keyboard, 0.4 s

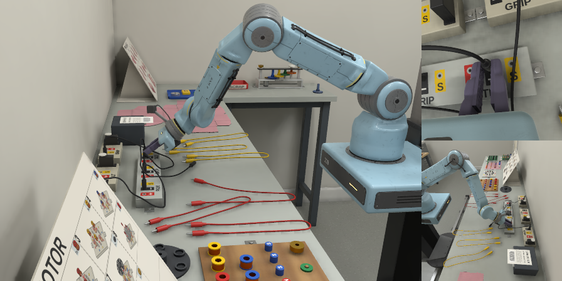R -181 461 1226, -79 60 -11, -13 1 99, 10. Base. Camera 511, 1 33 94, 100 -2 0

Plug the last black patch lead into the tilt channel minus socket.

> r1 x10
